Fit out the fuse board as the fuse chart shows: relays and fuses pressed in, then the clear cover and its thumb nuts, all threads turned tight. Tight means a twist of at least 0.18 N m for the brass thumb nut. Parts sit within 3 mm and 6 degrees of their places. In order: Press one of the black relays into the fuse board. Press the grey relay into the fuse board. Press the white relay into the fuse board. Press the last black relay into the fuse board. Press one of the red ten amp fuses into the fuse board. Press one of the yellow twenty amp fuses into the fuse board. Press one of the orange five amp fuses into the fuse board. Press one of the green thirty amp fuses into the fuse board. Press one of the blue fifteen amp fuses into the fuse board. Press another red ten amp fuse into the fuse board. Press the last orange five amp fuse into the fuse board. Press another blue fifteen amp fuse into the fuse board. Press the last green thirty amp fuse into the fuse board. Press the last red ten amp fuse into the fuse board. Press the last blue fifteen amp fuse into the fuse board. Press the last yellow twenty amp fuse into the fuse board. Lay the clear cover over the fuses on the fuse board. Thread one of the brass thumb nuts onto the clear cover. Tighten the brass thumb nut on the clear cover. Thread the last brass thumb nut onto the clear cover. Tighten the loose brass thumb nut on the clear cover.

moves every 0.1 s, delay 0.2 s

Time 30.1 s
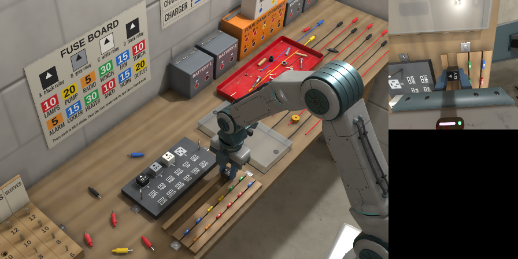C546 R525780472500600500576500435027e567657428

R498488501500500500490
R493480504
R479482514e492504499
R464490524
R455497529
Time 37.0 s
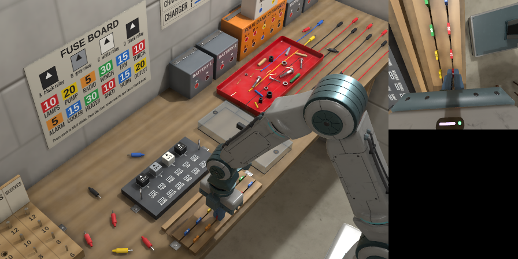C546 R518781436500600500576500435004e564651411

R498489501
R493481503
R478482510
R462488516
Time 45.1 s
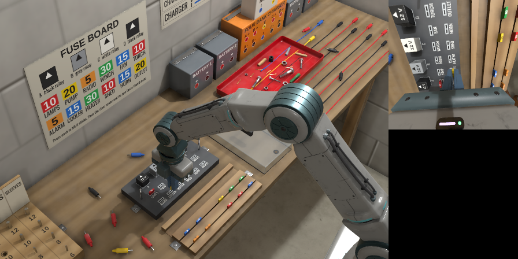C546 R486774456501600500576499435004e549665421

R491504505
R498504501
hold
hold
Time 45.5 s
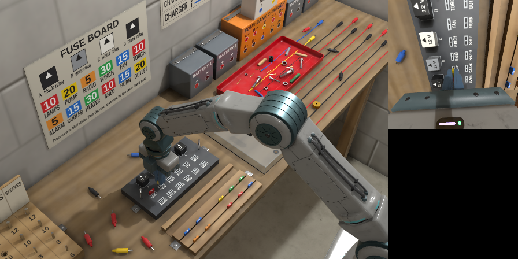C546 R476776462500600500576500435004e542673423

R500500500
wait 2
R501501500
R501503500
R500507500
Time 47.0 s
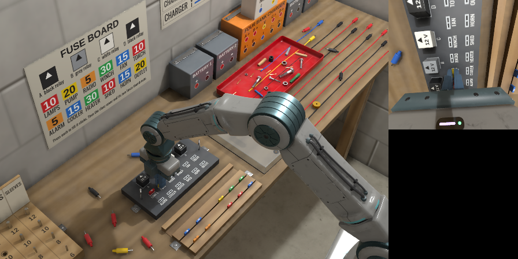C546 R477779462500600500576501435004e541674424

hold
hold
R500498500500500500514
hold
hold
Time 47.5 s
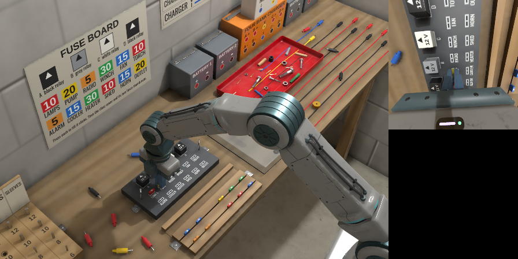C546 R477779462500600500576500435004e541674424

hold
R501495499
R503485496
R508481486
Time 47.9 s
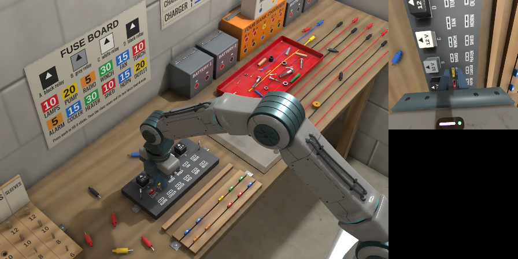C546 R477779462500600500576500435018e542674424

R517486470
R523493458
R526497454
R526499454
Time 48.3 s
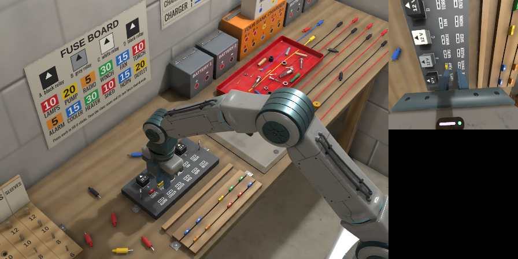C546 R480773455500600500576500435018e546667420

R527500454
R527501454
R526503454
R522505460
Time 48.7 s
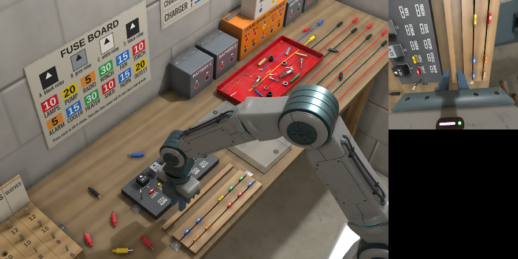C546 R492772436500600500576500435018e554657410

R517508470
R510508482
R504506492
hold
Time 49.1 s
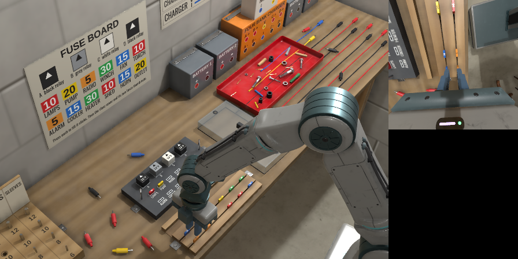C546 R502774419500600500576500435018e560652402

R500501500
hold
hold
R500506501
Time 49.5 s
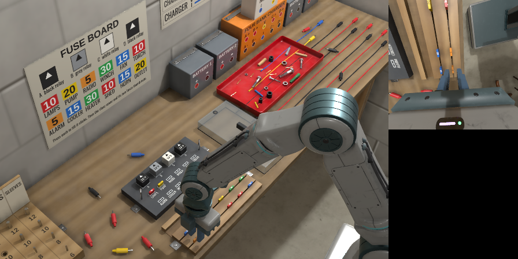C546 R503776417500600500576500435018e560652402

R500512501
R500513501
R500509501
hold
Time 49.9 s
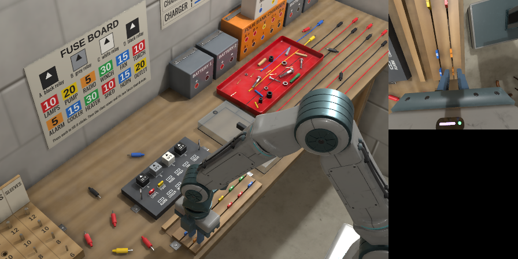C546 R503779418500600500576500435018e558653402

R500501500
hold
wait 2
R500500500500500500482
hold
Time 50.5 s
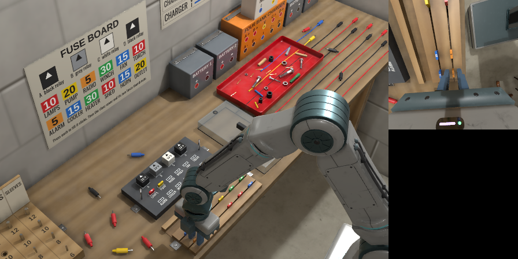C546 R502781418500600500576500435018e556654403

hold
hold
R500498500
R500488502e507495495
R498478507
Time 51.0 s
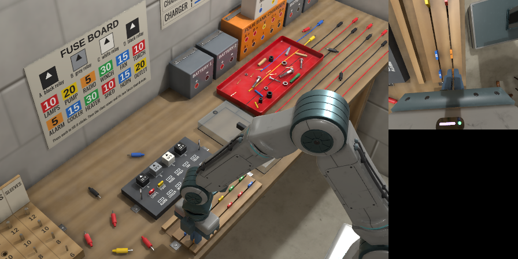C546 R502781418500600500576500435004e556654403

R491480524
R485489542
R481496552
R480498553
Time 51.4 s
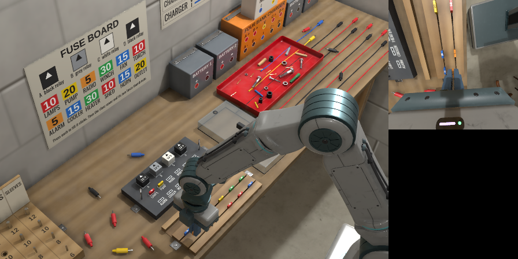C546 R501774422500600500576500435004e559652403

R480500553
R480501553
R481502553
R482502551
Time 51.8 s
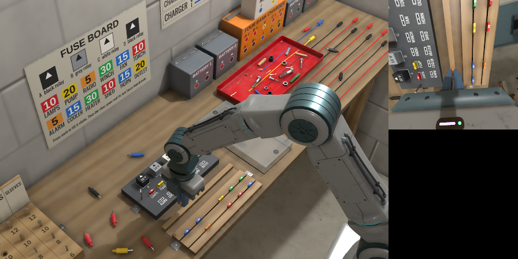C546 R492773444501600500576499435004e553659414

R485504542
R489506530
R494506515
R498505505
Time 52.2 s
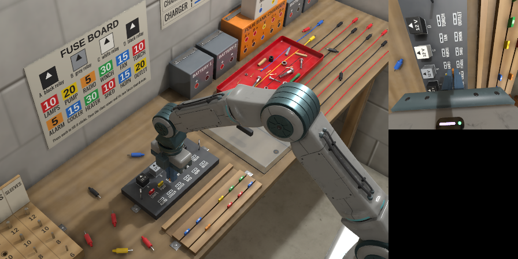C546 R484774465501600500576499435004e547669425

R500503500
hold
hold
hold
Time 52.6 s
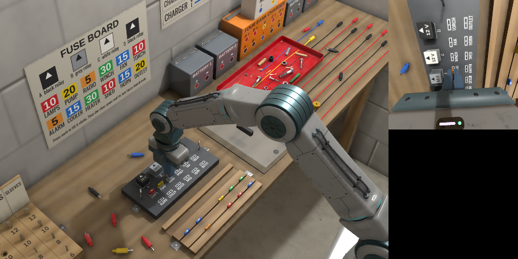C546 R483776469500600500576500435004e546672427

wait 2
R499502500
R499503500
R500507500
R500509500
R500512500
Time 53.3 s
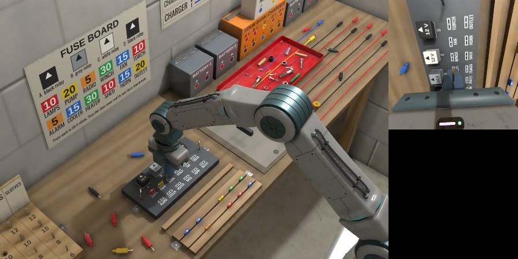C546 R482777469500600500576500435004e545672427

R500514500
R500513500
hold
hold
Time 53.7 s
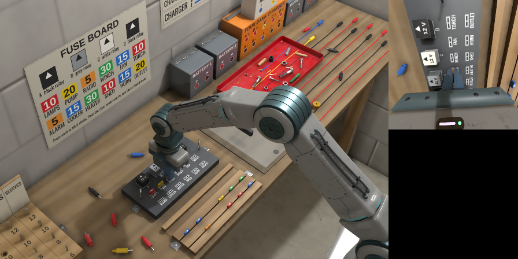C546 R482779468500600500576500435004e544673428

R500504500
R500499500
hold
R500498500
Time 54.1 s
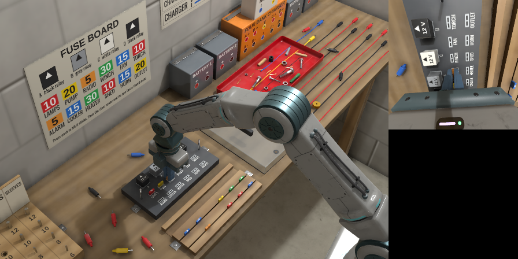C546 R482779468500600500576500435004e545673428

hold
hold
R500498500500500501514
hold
hold
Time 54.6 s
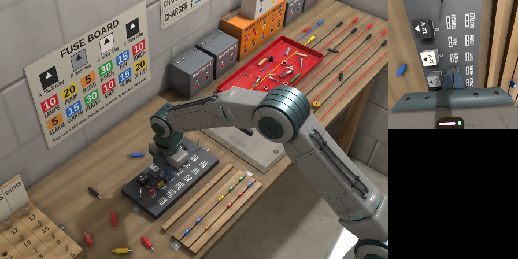C546 R482779468500600500576500435004e545673428

hold
R501496500
R504487500
R514483497e510485491
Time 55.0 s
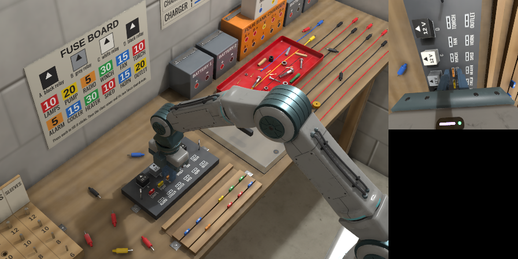C546 R482779468500600500576500435018e545673428

R530485493
R542491491
R547496490
R548499490
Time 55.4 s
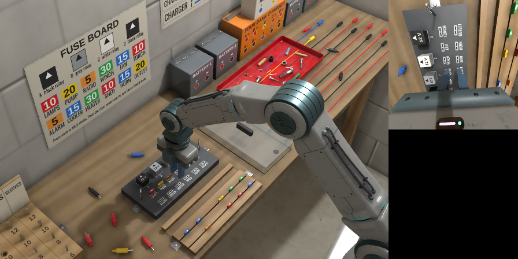C546 R491772467499600500576501435018e550667425

R547500489
R548501490500500499500
R547503490
R540505491
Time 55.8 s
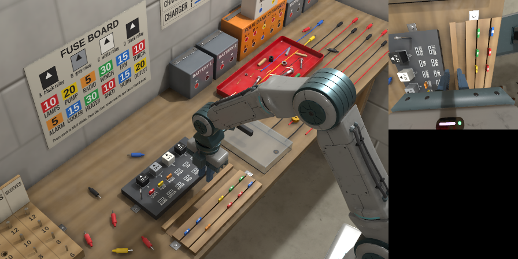C546 R511772463499600500576501435018e562656421

R530507493
R518507496
R507506499
R502504500
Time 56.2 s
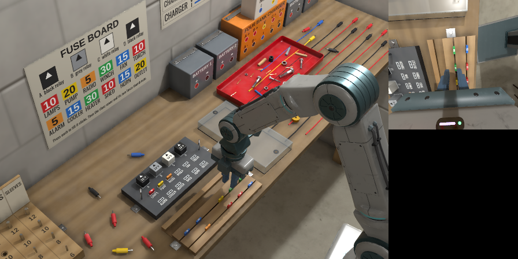C546 R527774459500600500576500435018e571651419

hold
R500500500
hold
hold
R499506500
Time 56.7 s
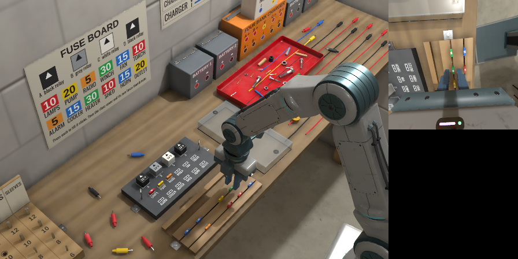C546 R528776459500600500576500435018e571651419

R499512500
R499512500
R500508500
hold
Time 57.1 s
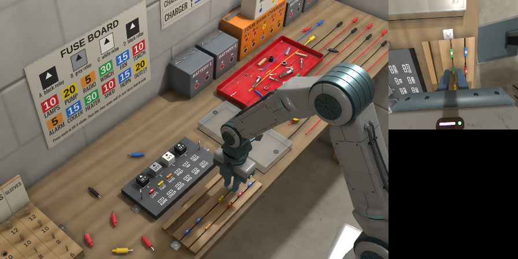C546 R527779459500600500576500435018e569652421

R500502500
R500500500
hold
R500499500500500500482
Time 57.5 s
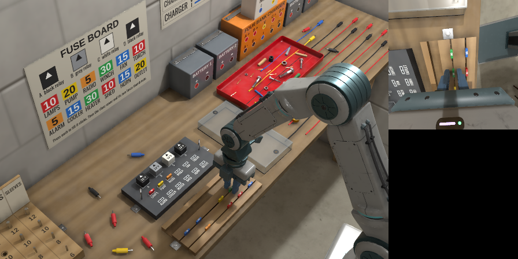C546 R528781459500600500576500435018e568653422

R500500500
hold
hold
R499498500
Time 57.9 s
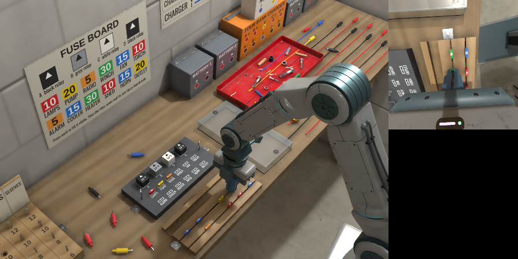C546 R528780459500600500576500435004e568653422

R497490502
R491482504
R474484512
R459493517
R451499521
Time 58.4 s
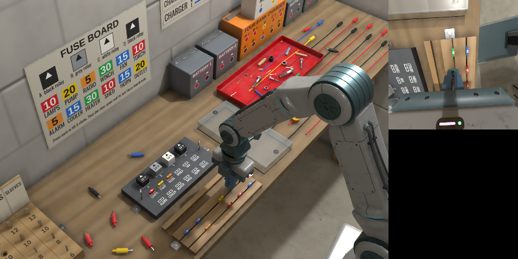C546 R526776460500600500576500435004e569652420

R450500521e470523512
R450500521e470525512
R452501520e472527512
R461501518
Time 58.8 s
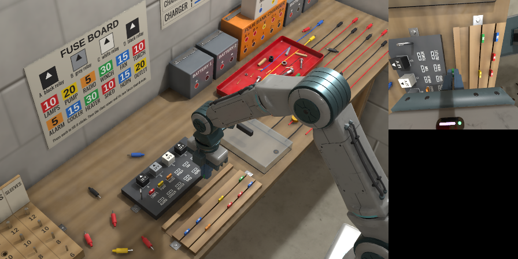C546 R507774468500600500576499435004e559660425

R471501513
R484503507
R495505502
R500503500
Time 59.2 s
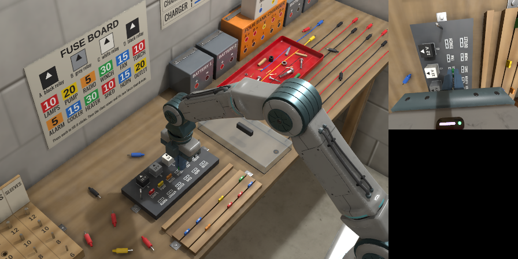C546 R490775475500600500576500435004e549670429

hold
hold
R500501500
R500503500
R500507500
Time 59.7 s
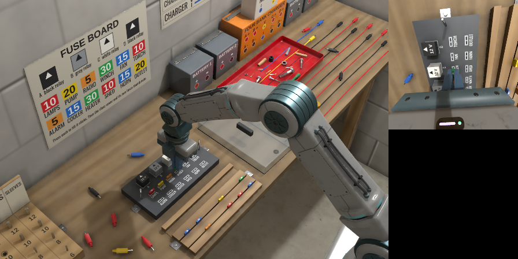C546 R488776475500600500576500435004e548671430

R500510500
R500513500
R500515500
R500514500
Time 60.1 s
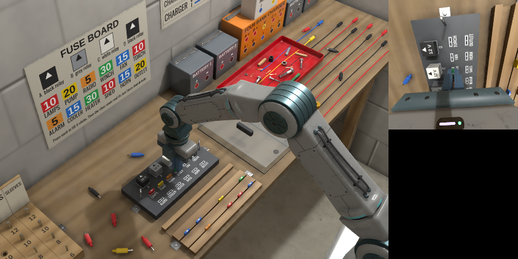C546 R488778475500600500576500435004e547672430

R500511500
hold
hold
R500505500
R500500500
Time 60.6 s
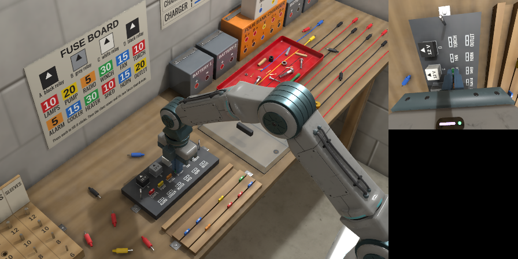C546 R488779475500600500576501435004e547673431

R500498500
hold
hold
R500498500500500500514
hold
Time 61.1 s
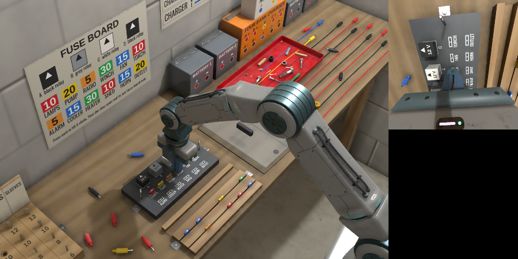C546 R488779475500600500576500435004e547673431

R500499500
hold
R500495499
R501484496
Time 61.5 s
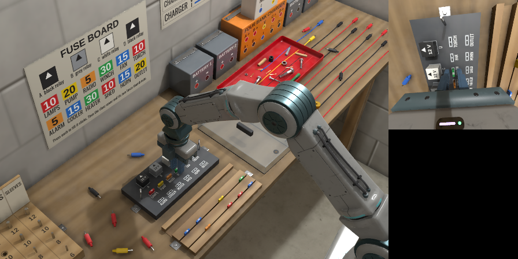C546 R488778475500600500576500435018e547672431

R503480483
R505486465
R506494451
R507498446
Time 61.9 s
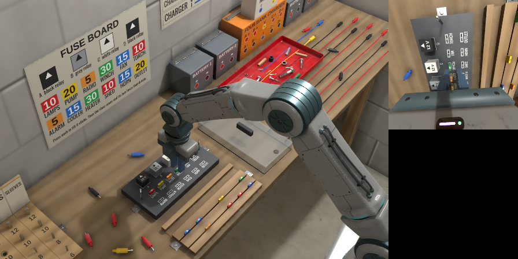C546 R489773471500600500576500435018e549669428

R508500445
R508501445
R508501446
R508502447
